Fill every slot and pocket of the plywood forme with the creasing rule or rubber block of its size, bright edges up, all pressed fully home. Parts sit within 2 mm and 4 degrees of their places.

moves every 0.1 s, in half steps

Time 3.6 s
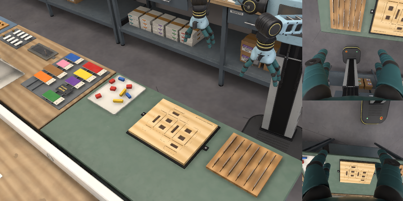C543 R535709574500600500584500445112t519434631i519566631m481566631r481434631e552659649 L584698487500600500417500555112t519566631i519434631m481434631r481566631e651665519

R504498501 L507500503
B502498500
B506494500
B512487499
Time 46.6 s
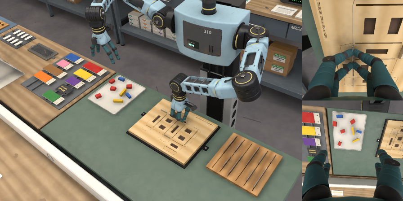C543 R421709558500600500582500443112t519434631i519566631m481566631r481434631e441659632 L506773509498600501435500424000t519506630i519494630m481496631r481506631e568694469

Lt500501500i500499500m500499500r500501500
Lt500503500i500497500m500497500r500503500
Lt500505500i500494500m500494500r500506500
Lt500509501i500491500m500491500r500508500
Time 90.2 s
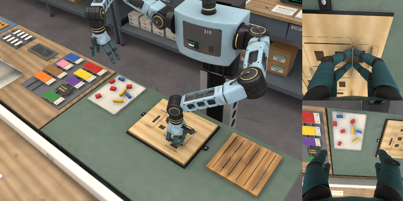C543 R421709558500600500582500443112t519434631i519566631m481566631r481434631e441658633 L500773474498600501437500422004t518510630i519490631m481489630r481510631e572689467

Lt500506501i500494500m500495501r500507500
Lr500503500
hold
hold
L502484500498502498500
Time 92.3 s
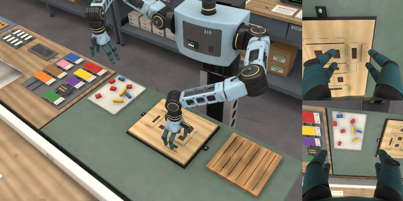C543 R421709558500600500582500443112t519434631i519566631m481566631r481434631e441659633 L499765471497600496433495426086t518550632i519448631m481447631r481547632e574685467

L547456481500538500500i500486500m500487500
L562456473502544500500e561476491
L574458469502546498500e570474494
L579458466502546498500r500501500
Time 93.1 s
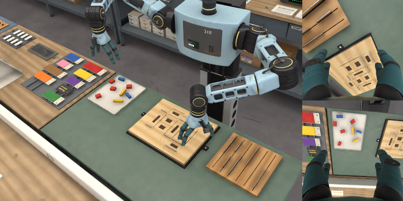C543 R421709558500600500582500443112t519434631i519566631m481566631r481434631e441659633 L522750460496600499405496471112t518566631i519434631m481434631r481566631e599678466

L581460465499546496500
L581470465499546496500
L581482467502546498500
L581492465502546498500
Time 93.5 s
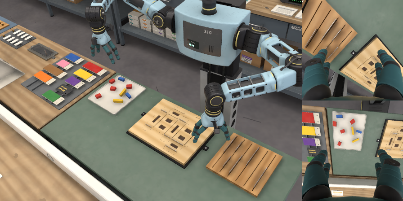C543 R421709558500600500582500443112t519434631i519566631m481566631r481434631e441659632 L536744454497600500400497499112t518566631i519434631m481434631r481566631e613679469

L581498465500546498500
L581500465499546496500
L581500467499546496500
L580500467499546496500
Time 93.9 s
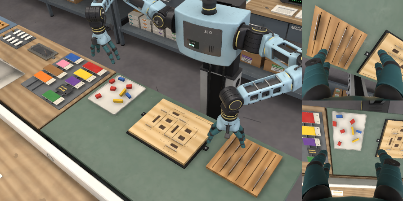C543 R421709558500600500582500443112t519434631i519566631m481566631r481434631e441658632 L548744448498600501403498523112t518566631i519434631m481434631r481566631e623681473

L578500468498546498500
L568500472498546498500
L557500478500544498500
L542498484500538498500
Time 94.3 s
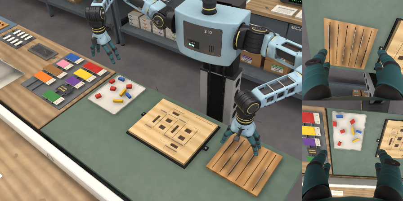C543 R422709558500600500582500443112t519434631i519566631m481566631r481434631e441658632 L562744442499600500415499553112t518566631i519434631m481434631r481566631e631684477

L528498489500530498500
L515498495498518498500
L506500499
hold
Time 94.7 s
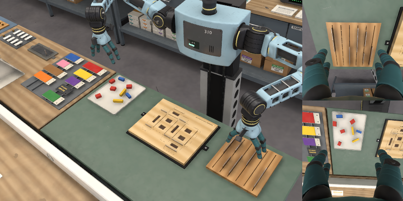C543 R422709558500600500582500443112t519434631i519566631m481566631r481434631e441658632 L566744441500600500423500564112t518566631i519434631m481434631r481566631e633684479

hold
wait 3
L499498504
hold
hold
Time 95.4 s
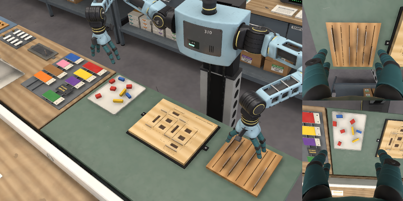C543 R422709558500600500582500443112t519434631i519566631m481566631r481434631e441658632 L566744441500600500423500564112t518566631i519434631m481434631r481566631e633684478

hold
hold
L492512503t500487500i500512500m500512500r500488500
L483528505e484496489
L463558511t500488500i500511500m500511500r500489500e470496479
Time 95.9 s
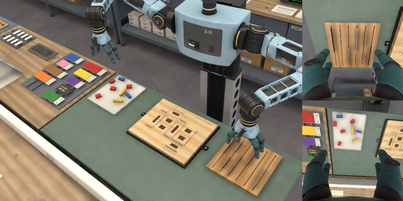C543 R422708558500600500582500443112t519434631i519566631m481566631r481434631e441658632 L564746441500600500423500564098t518556631i519442632m481442632r481558632e631684478

L450580513t500488500i500510499m500510499r500490499e454500470
L442592516t500488500i500511500m500511500r500489500e443504465
L442588516t500488500i500511500m500511500r500489500e443512467
L456570514t500488500i500512500m500512500r500489500e451514474
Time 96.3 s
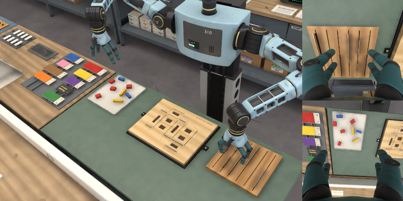C543 R421709558500600500582500443112t519434631i519566631m481566631r481434631e441659632 L555761443501600500423500564072t518542631i519454631m481454631r481546631e622684472

L470548512t500488500i500511500m500511500r500489500
L485526507t500488500i500511500m500511500r500489500
Lt500488500i500512500m500512500r500489500
Lt500488500i500512500m500512500r500488500
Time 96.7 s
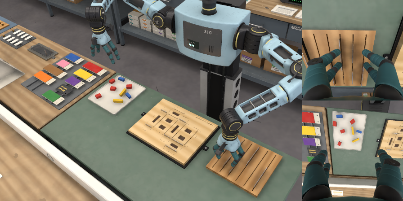C543 R421709558500600500582500443112t519434631i519566631m481566631r481434631e441659633 L551768444500600500423500564045t518528631i519466631m481467631r481534632e618686470

Lt500488500i500512500m500512500r500488500
Lt500495500i500513500m500513500r500487500
Lt500494500i500513500m500512500r500487500
Lt500495498i500507498m500507498r500493498
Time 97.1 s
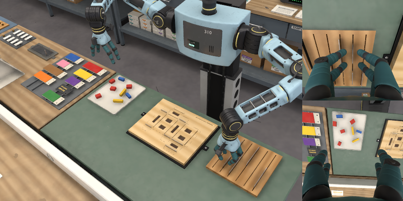C543 R421709558500600500582500443112t519434631i519566631m481566631r481434631e441658632 L551768444500600500423500564021t518517631i519480632m481481632r481520632e618686470

Lt500485495i500517493m500517493r500483493
L502500502t500496499i500507498m500508498r500492498
L502514502t500503501i500500501m500500501r500500501
L502528502t500507503m500494503
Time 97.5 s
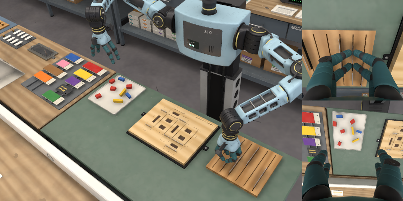C543 R421709558500600500582500443112t519434631i519566631m481566631r481434631e441658632 L551768444500600500423500564004t518510629i519490629m481491629r481510629e618686470

L500536502
L500532502
L502520502
L502510502
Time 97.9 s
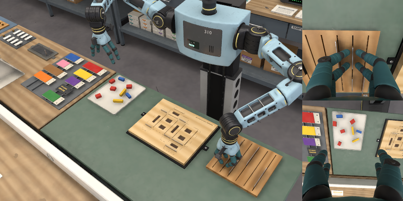C543 R421709558500600500582500443112t519434631i519566631m481566631r481434631e441658632 L551774445500600500423500564012t518514631i519486631m481486631r481514631e616688469

hold
hold
hold
Lt500495500i500504501m500504501r500496501
hold
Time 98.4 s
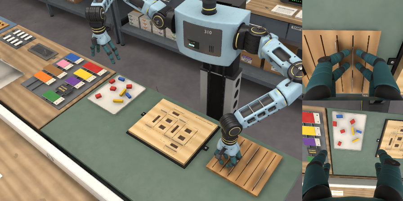C543 R421709558500600500582500443112t519434631i519566631m481566631r481434631e441658632 L551775445500600500423500564011t518513631i519487631m481486631r481514631e616688469

Lt500495500i500504500m500505500r500495500
Lt500495500i500506500m500506500r500494500
Lt500495500i500506500m500506500r500494500
Lt500496500m500505500r500495500
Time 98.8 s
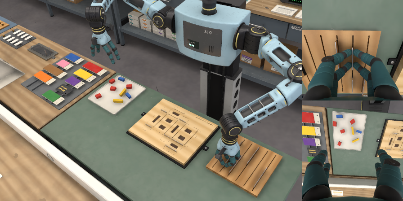C543 R421709558500600500582500443112t519434631i519566631m481566631r481434631e441658632 L551774445500600500423500564000t518507632i519492632m481492632r481508632e616688469

Lt500492496i500512494m500512494r500488494
Lt500484490i500524484m500524484r500476484
Lt500478485i500533475m500533475r500467475
hold
Li500531477m500531477r500469477
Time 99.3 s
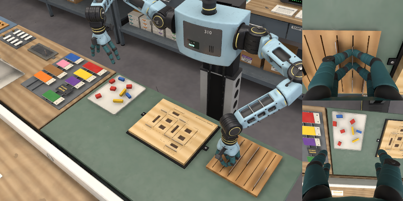C543 R421709558500600500582500443112t519434631i519566631m481566631r481434631e441658632 L551775445500600500423500564000t518505630i519494630m481494631r481506630e616688469

hold
L502490502t500480488
L502474502
L497462507500496500500
L490456514502486500500
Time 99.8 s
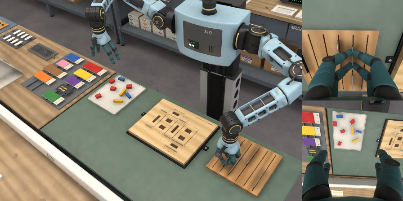C543 R421709558500600500582500443112t519434631i519566631m481566631r481434631e441658632 L551771445500600500423500563000t518505630i519494630m481494630r481506630e618687470

L479462530502472500500
L462470549502458498500
L446480571502450498500
L432490587504446499500e450492483
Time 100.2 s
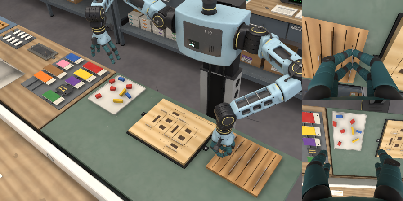C543 R422709558500600500582500443112t519434631i519566631m481566631r481434631e441658632 L545765452500600500411500545000t518505630i519494630m481494630r481506630e615686469

L426496597504444499500e436488481
L423498601504444499500
L423498601504442499500
L423498601504442501500
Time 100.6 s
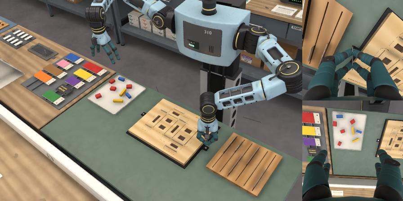C543 R421709558500600500582500443112t519434631i519566631m481566631r481434631e441659632 L531765469501600502401501513000t518505630i519494630m481494630r481506630e603684466

L423500603504444501500
L423500603504444501500
L423498601504444501500
L423498601503442504500
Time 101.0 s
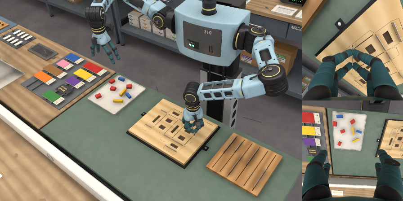C543 R421709558500600500582500443112t519434631i519566631m481566631r481434631e441659632 L517765487500600504402501478000t518505630i519494630m481494630r481506630e587685465

L425498601503442504500e403508513
L425498601503444504500e398504522
L429500594505444503500
L439500582505444503500
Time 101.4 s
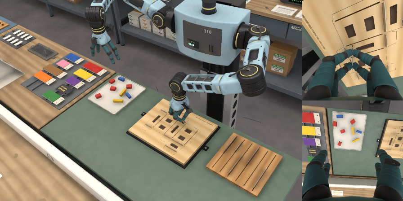C543 R421709558500600500582500443112t519434631i519566631m481566631r481434631e441658632 L503765505497600505416500446000t518505630i519494630m481494630r481506630e569686468

L452502563503448504500
L469510542503456504500
L484514525500468502500
L494510511
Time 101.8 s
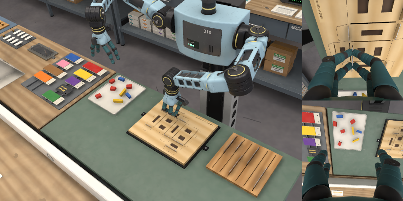C543 R421709558500600500582500443112t519434631i519566631m481566631r481434631e441658632 L496766514495600505434500425000t518505630i519494630m481494630r481506630e561689472

L501504504500494502500
hold
hold
hold
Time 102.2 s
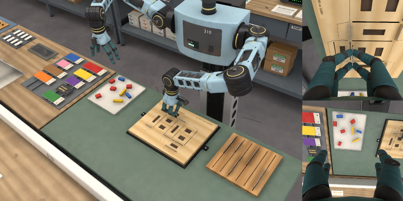C543 R421709558500600500582500443112t519434631i519566631m481566631r481434631e441658632 L496767515494600505436500423000t518505630i519494630m481494630r481506630e561689472

hold
hold
L504500499
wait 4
L504502501
L507506505
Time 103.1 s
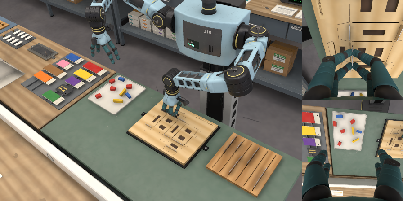C543 R421709558500600500582500443112t519434631i519566631m481566631r481434631e441658632 L496767514494600505436500423000t518505630i519494630m481494630r481506630e561689472

L507510507
L507512507
L507512505
L505510505
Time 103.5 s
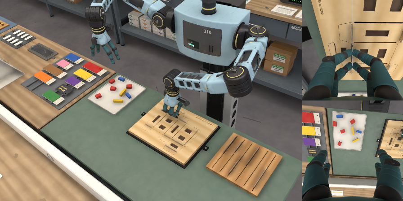C543 R421709558500600500582500443112t519434631i519566631m481566631r481434631e441658632 L497770515494600505436500423000t518505630i519494630m481494630r481506630e561690472

L505508503
L505504503
L507502505t500481489
L505500503
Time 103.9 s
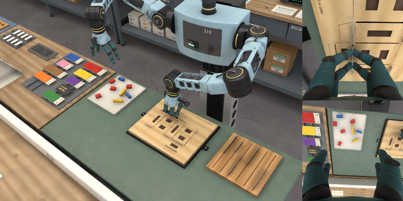C543 R421709558500600500582500443112t519434631i519566631m481566631r481434631e441658632 L497771516494600505436500423000t518505630i519494630m481494630r481506630e561691472

L504502501
L502502498
L501502496
L503502495
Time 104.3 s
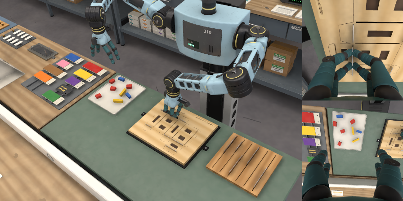C543 R421709558500600500582500443112t519434631i519566631m481566631r481434631e441658632 L497771516494600505436500423000t518506630i519494630m481494630r481506630e561691472

L506502497
L506504499498500498500
L504506501497500496500
L502508502495500495500
